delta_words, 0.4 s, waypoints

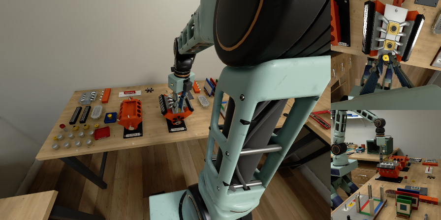R 66 435 450, 0 100 -1, 81 1 58, 19. Base. Camera 1392, 0 71 70, 100 0 0

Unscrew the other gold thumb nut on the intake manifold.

R away 1 ccw 54 tipleft 1 close 8 B500500500
